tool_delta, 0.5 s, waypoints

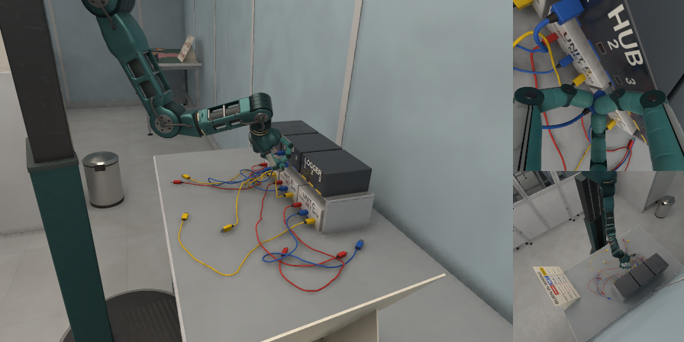R 105 456 1030, 57 80 19, 66 -31 -69, 8, tips 0 -16 137, 3 2 133, -15 9 137. Base. Camera 596, 1 42 91, 100 -3 0

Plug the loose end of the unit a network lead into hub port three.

R509505507501506499492t500508494i497501500m512490489 B500500501
